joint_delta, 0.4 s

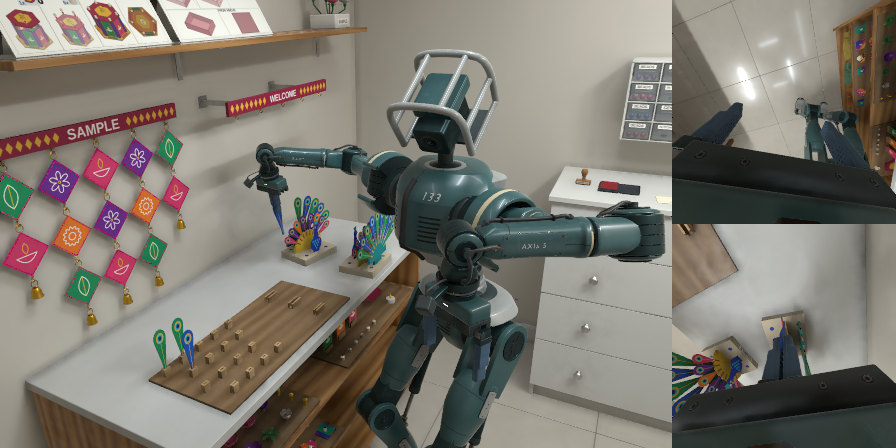R joints 101 110 -93 87 -100 105 -44, 199 -673 986, -15 -5 -99, 33 -94 -1, 1. L joints -7 109 17 111 111 -91 25, 361 408 1080, 0 0 -100, 0 -100 0, 110. Torso joints 396. Base. Camera 908 971 1632, -46 -80 -37, -86 51 -3

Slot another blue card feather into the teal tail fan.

R404538563397492469382499 L499500500501499501500500 T501 B500500500
